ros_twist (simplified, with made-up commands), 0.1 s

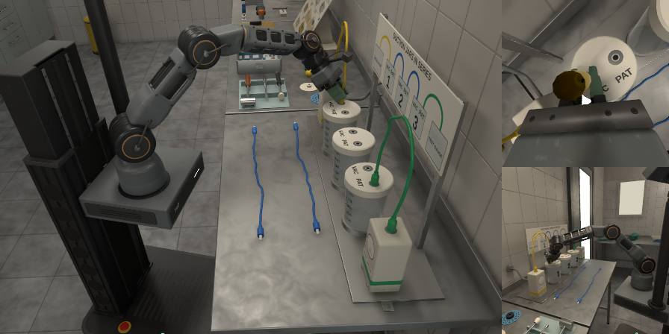R 615 325 198, 63 -14 -76, -24 -97 -2, 15. Base. Camera 641 -838 795, -22 76 -61, 97 24 -5

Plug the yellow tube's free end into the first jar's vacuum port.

twist: {linear: {x: 0.002, y: 0.004, z: -0.024}, angular: {x: -0.01, y: 0.00, z: -0.67}}
gripper: {position: 0.000}
cmd_vel: {linear: {x: 0.000, y: 0.000}, angular: {z: 0.00}}
